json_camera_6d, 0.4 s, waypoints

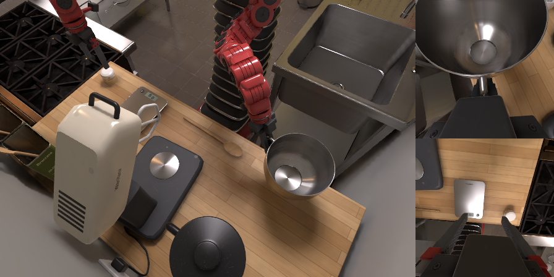R -391 -277 876, 4 48 88, -81 -50 30, 80. L 211 37 843, 34 74 58, -77 57 -28, 10. Camera 890, -4 -48 -88
{"right": {"position": [-0.391, -0.277, 0.876], "rotation": [-0.580, 0.727, -0.367, -0.814, -0.496, 0.304], "gripper": 0.080}, "left": {"position": [0.211, 0.037, 0.843], "rotation": [0.538, 0.357, -0.763, -0.772, 0.572, -0.277], "gripper": 0.010}}

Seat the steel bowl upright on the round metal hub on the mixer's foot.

{"right": {"position": [-0.392, -0.277, 0.877], "rotation": [-0.580, 0.726, -0.368, -0.814, -0.495, 0.305], "gripper": 0.080}, "left": {"position": [0.070, -0.008, 0.852], "rotation": [0.425, 0.401, -0.811, -0.856, 0.470, -0.217], "gripper": 0.001}}
